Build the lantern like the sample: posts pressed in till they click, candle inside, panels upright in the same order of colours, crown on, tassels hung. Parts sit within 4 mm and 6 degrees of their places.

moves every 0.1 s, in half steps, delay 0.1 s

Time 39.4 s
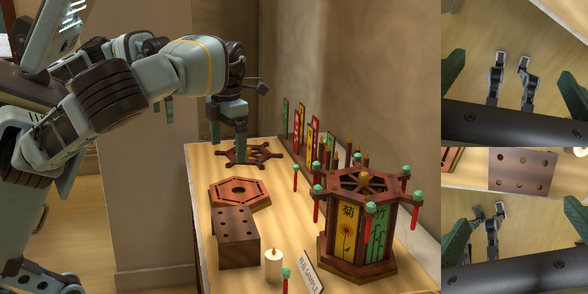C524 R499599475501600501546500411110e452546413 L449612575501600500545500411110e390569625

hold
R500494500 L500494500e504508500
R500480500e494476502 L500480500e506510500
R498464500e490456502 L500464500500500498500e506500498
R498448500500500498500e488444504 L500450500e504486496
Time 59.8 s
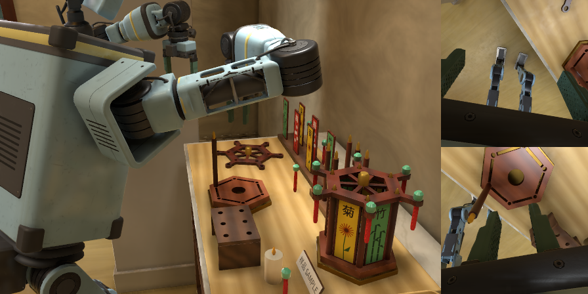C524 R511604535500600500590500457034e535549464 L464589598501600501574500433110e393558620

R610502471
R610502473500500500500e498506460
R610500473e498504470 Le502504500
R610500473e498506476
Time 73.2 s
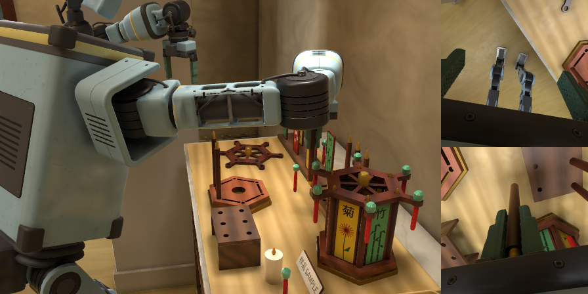C524 R555616518500600500600500507014e534560442 L464589599501600501574500433110e393558620

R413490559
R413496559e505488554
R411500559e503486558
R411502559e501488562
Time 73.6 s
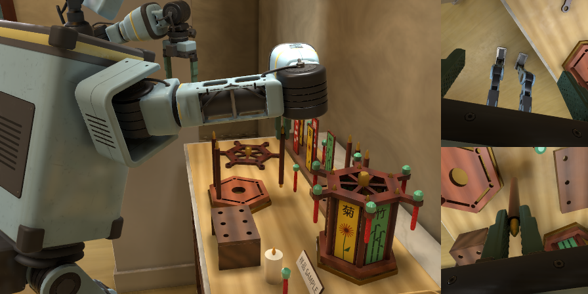C524 R536614530500600500600500507009e536558452 L464589599501600500574500433110e393558620

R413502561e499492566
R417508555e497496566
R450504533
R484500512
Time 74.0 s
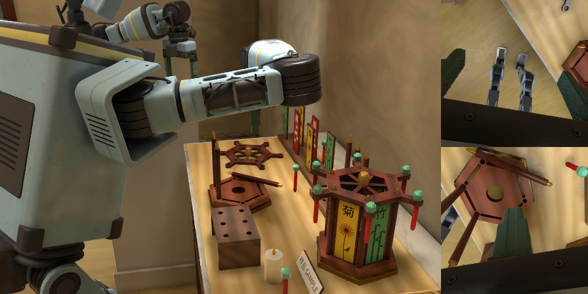C524 R519615542500600500600500507000e536556466 L464589599501600501574500433110e393558620

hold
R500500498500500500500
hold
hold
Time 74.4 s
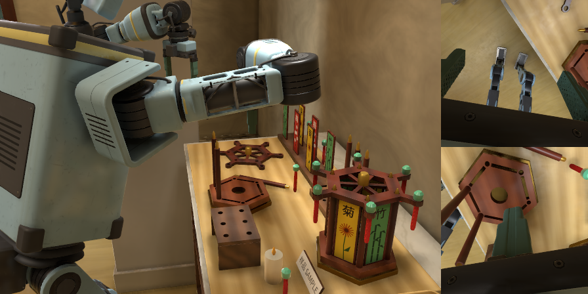C524 R518615543500600500600500507000e535556468 L464589598501600501574500433110e393558620

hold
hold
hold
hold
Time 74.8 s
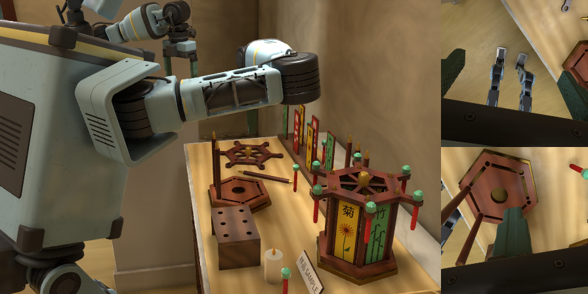C524 R518615543500600500600500507000e535556468 L464589598501600501574500433110e393558620

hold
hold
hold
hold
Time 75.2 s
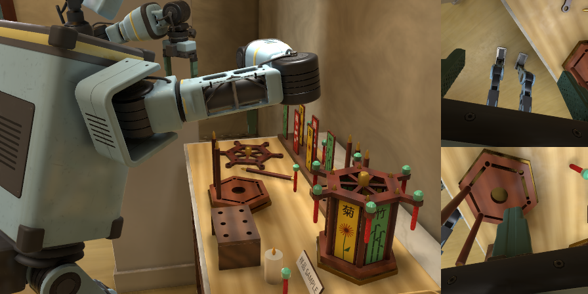C524 R518615543500600500600500507000e535556468 L464589599501600501574500433110e393558620

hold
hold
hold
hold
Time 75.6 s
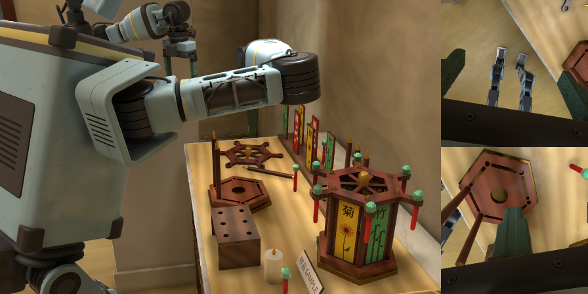C524 R518615543500600500600500507000e535556468 L464589599501600501574500433110e393558620

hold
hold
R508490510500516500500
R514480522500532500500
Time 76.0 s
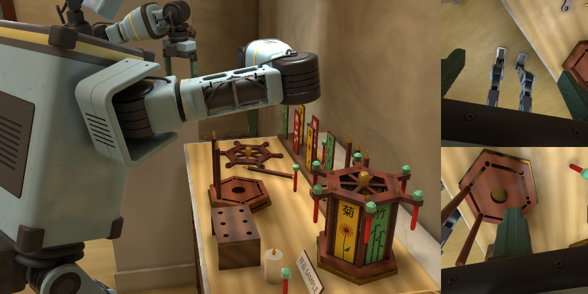C524 R518615543500600500600500506000e535556468 L464589598501600501574500433110e393558620

R520482530500540500500
R522490532500540500500
R524494532500540500500
R524496532500540498500
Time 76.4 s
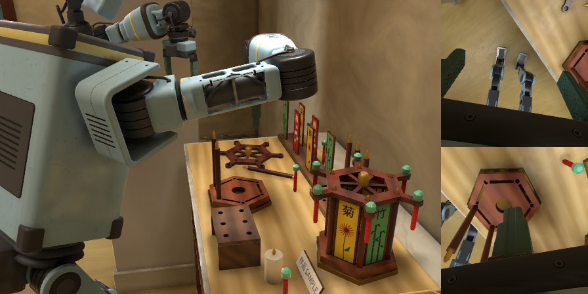C524 R523611549500600500597500477000e535555472 L464589599501600501574500433110e393558620

R522498534500538498500e492490532
R522500534500538500500
R524500534500540500500
R524506532500540500500
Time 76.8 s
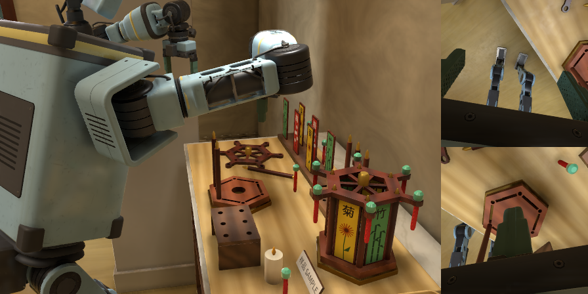C524 R528611556500600500586500450000e533553479 L464589598501600501574500433110e393558620

R524508532500538498500
R522514532500538498540
R520520528500540500500
R518526526502540500500
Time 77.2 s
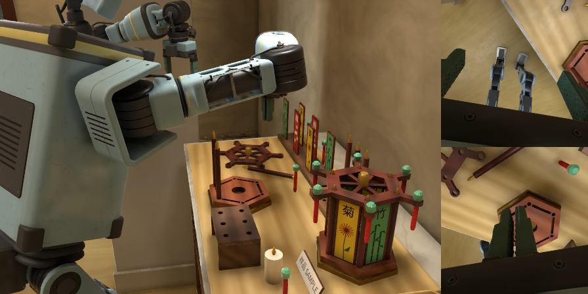C524 R532613563500600499568500427012e532555486 L464589598501600501574500433110e393558620

R514530522502538498500
R512534518500538498500e494510520
R510536516500540500500e494510520
R510536514500540500500e494512516
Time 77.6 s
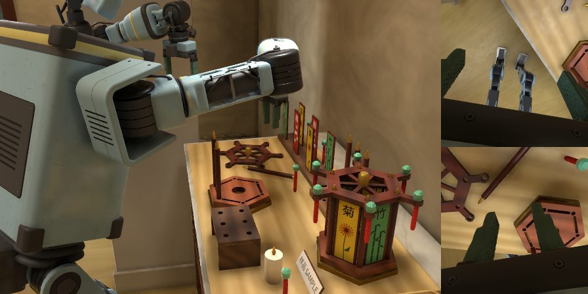C524 R536620568500600500544500410040e530558491 L464589598501600501574500433110e393558620

R508538512500538500500
R506540510500538498500
R506542506500540498500
R504540506502540500500
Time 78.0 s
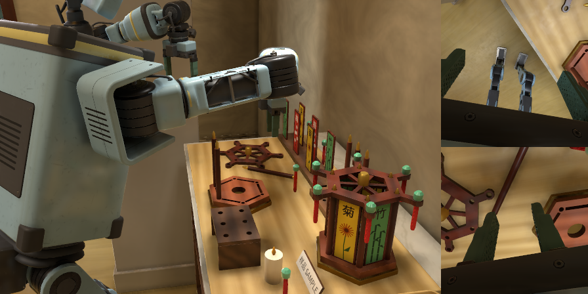C524 R537628570500600499516499401040e529561495 L464589598501600501574500433110e393558620

R504540506500538500500
R504540504500538500500
R502540504500540498500
R500542502500540500500
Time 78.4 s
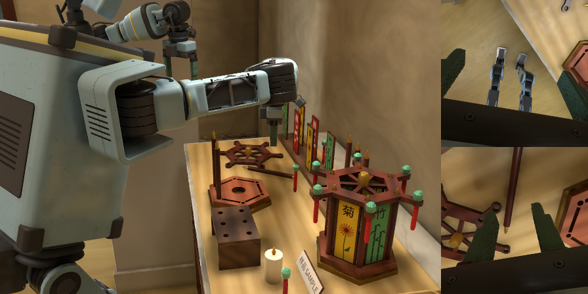C524 R538637571500600500486500401040e528566496 L464589599501600501574500433110e393558620

R500540502500538500500e496514508
R502540500500536500500e496512506
R500540502500530498500
R500538500500520500500
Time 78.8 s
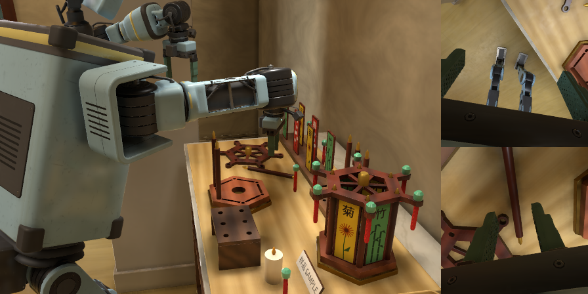C524 R538646572500600500460500409040e527570498 L464589599501600501574500433110e393558620

R500524500500510500500
hold
R500500500
hold
R502502498
